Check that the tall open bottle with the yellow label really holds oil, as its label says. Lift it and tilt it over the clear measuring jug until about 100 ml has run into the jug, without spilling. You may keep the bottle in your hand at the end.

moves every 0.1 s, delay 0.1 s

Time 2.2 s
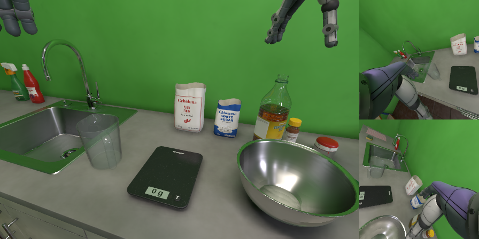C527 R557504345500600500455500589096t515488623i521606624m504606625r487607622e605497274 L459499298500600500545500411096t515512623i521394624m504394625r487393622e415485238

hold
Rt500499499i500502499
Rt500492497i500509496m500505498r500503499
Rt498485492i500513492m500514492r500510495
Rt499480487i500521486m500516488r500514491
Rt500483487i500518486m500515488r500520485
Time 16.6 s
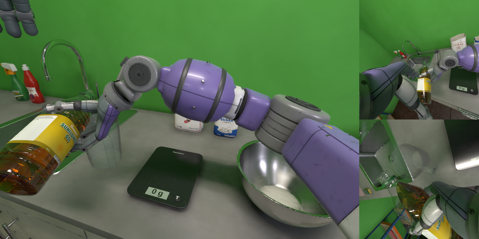C527 R434547336402503478499599516068t512504626i521587625m505588626r488589621e550540322 L459499298500600500545500411096t515512623i521394624m504394625r487393622e415485237

R500496499494500500500
R501496499496500501500
R501497499497500501500
R500498500498500500500
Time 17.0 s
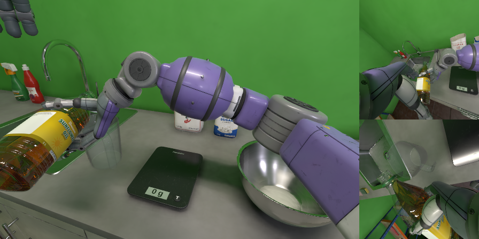C527 R434545336402501478499600509068t512504626i522587625m505588626r488589621e549540322 L459499298500600500545500411096t515512623i521394624m504394625r487393622e415485237

hold
hold
hold
hold
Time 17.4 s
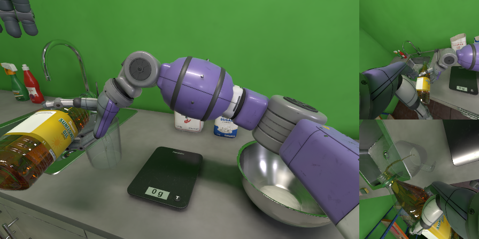C527 R434545336402501478499600508068t512504626i522587625m505588626r488589621e549540322 L459499298500600500545500411096t515512623i521394624m504394625r487393622e415485237

hold
R500498499
hold
R501498499
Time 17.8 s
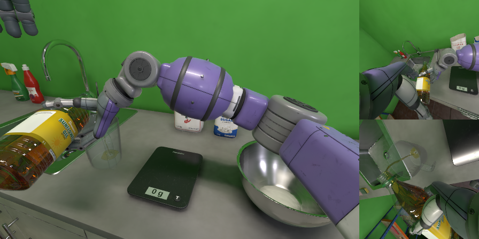C527 R434545336402501478499600508068t512504626i522587625m505588626r488589621e549540322 L459499298500600500545500411096t515512623i521394624m504394625r487393622e415485237

hold
hold
hold
hold
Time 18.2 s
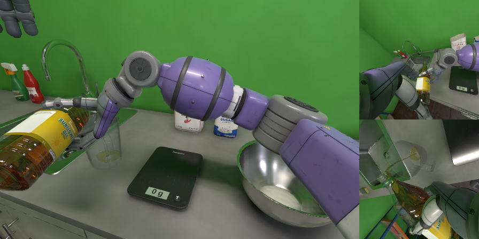C527 R434545336402501478499600508068t512504626i522587625m505588626r488589621e549540322 L459499298500600500545500411096t515512623i521394624m504394625r487393622e415485237

hold
hold
hold
hold
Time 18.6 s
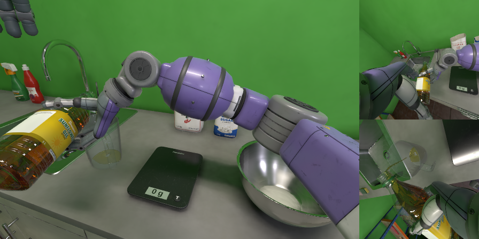C527 R434545336402501478499600508068t512504626i522587625m505588626r488589621e549540322 L459499298500600500545500411096t515512623i521394624m504394625r487393622e415485237

R500498499
hold
hold
hold
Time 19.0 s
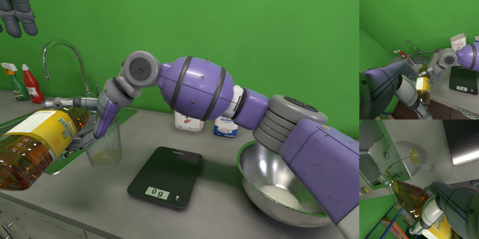C527 R434545336402501478499600508068t512504626i522587625m505588626r488589621e549540322 L459499298500600500545500411096t515512623i521394624m504394625r487393622e415485237

hold
hold
hold
hold
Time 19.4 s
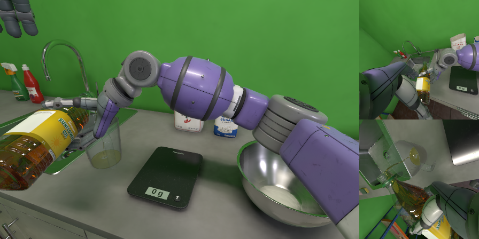C527 R434545336402501478499600508068t512504626i522587625m505588626r488589621e549540322 L459499298500600500545500411096t515512623i521394624m504394625r487393622e415485237

hold
hold
hold
R500498500498500500500
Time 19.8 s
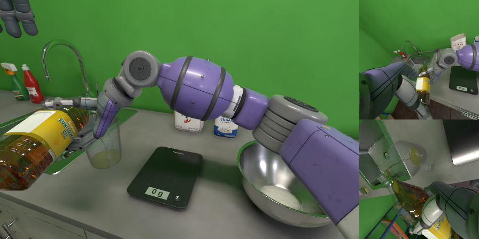C527 R434545336402501478499600508068t512504626i522587625m505588626r488589621e549540322 L459499298500600500545500411096t515512623i521394624m504394625r487393622e415485237

R500498499497500500500
R500498499
R500498499497500500500
hold
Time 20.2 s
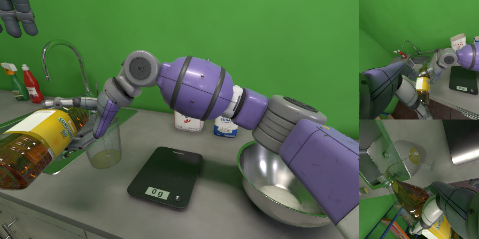C527 R434545336402500478499600507068t512504626i522587625m505588626r488589621e549540322 L459499298500600500545500411096t515512623i521394624m504394625r487393622e415485237

hold
hold
hold
hold
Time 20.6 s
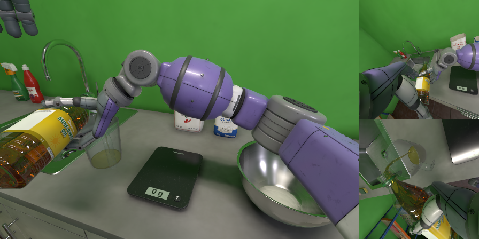C527 R434545336402500478499600505068t512504626i522587625m505588626r488589621e549540322 L459499298500600500545500411096t515512623i521394624m504394625r487393622e415485237

hold
hold
hold
hold
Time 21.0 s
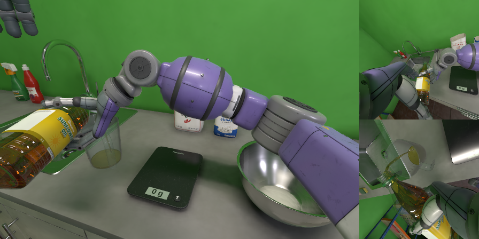C527 R434545336402500478499600505068t512504626i522587625m505588626r488589621e549540322 L459499298500600500545500411096t515512623i521394624m504394625r487393622e415485237

hold
hold
hold
hold
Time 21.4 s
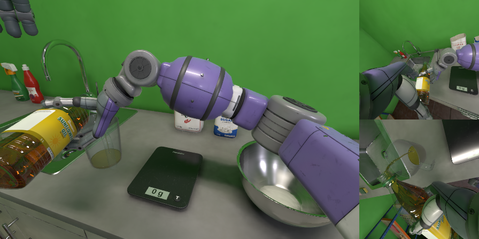C527 R434545336402500478499600505068t512504626i522587625m505588626r488589621e549540322 L459499298500600500545500411096t515512623i521394624m504394625r487393622e415485237

hold
hold
hold
hold
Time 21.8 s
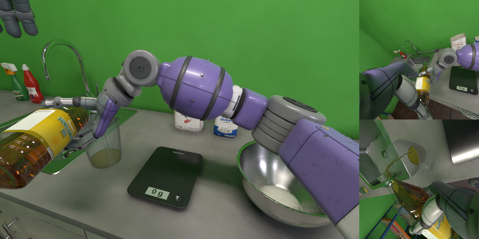C527 R434545336402500478499600505068t512504626i522587625m505588626r488589621e549540322 L459499298500600500545500411096t515512623i521394624m504394625r487393622e415485237

hold
hold
hold
hold
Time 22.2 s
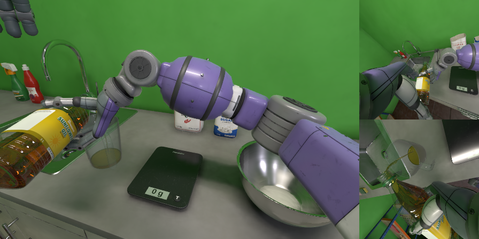C527 R434545336402500478499600505068t512504626i522587625m505588626r488589621e549540322 L459499298500600500545500411096t515512623i521394624m504394625r487393622e415485237

hold
hold
R501499500500500500500
R501501500504500500500
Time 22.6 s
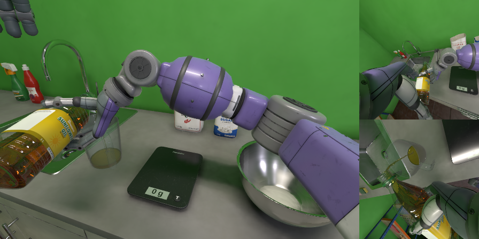C527 R434545336402500478499600505068t512504626i522587625m505588626r488589621e549540322 L459499298500600500545500411096t515512623i521394624m504394625r487393622e415485237

R501503500508500500500
R500504501511500499500
R500505502513500499500e504494500
R500503502514500499500
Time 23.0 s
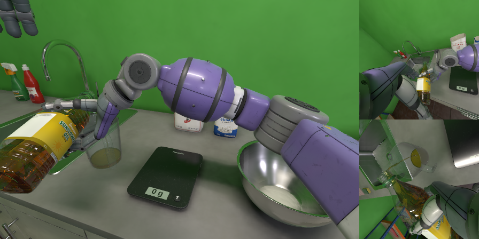C527 R434546336402503478499599516068t512504626i522587625m505588626r488589621e550540322 L459499298500600500545500411096t515512623i521394624m504394625r487393622e415485237

R501501501514500499500
R501498499514500499500
R501498499514500499500
R500497498515500499500
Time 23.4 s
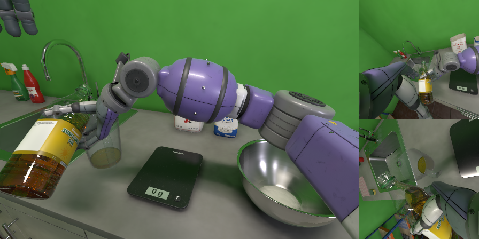C527 R434548337403509479501593537068t511504626i522587625m505588626r488589621e552538322 L459499298500600500545500411096t515512623i521394624m504394625r487393622e415485237

R500498498515500499500
R500498498516500499500
R500498497516500498500
R500498496515501498500e500494500
